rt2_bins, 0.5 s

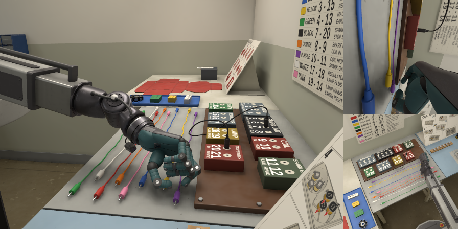R 757 -181 25, 27 -78 -56, 95 30 5, 4, tips 17 32 104, 18 64 105, 6 36 87, -9 31 79, -18 32 70. Base. Camera 840 -609 314, -20 93 -30, 98 20 -2

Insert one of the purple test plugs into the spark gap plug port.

0 127 128 112 129 128 124 246 128 128 128 128 128 128 128 128 128 128 128 128 128 128 128 128 128 128
